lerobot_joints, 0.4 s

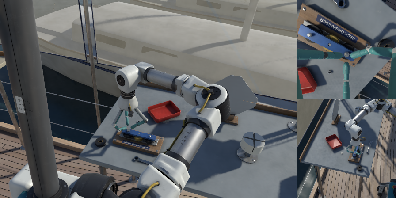R joints 118 24 -108 91 -72 81 154, 540 -5 51, 0 0 -100, 2 100 0, 22, tips 0 -17 167, 15 9 167, -15 8 168. Torso joints 244. Camera -216 -291 855, 77 20 -61, 28 -96 4
{"j1.pos": 117.6, "j2.pos": 24.1, "j3.pos": -108.1, "j4.pos": 91.2, "j5.pos": -72.2, "j6.pos": 80.6, "j7.pos": 153.9, "grip.pos": 12, "thumb_x.pos": 0.0, "thumb_y.pos": -17.2, "thumb_z.pos": 167.0, "index_x.pos": 15.0, "index_y.pos": 9.0, "index_z.pos": 167.5, "middle_x.pos": -14.9, "middle_y.pos": 8.4, "middle_z.pos": 167.5, "t1.pos": 244.1}

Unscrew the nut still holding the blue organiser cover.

{"j1.pos": 116.4, "j2.pos": 24.0, "j3.pos": -108.6, "j4.pos": 91.2, "j5.pos": -73.1, "j6.pos": 79.5, "j7.pos": 154.0, "grip.pos": 12, "thumb_x.pos": 0.0, "thumb_y.pos": -17.3, "thumb_z.pos": 167.0, "index_x.pos": 15.2, "index_y.pos": 9.6, "index_z.pos": 167.4, "middle_x.pos": -15.1, "middle_y.pos": 8.4, "middle_z.pos": 167.4, "t1.pos": 244.0}
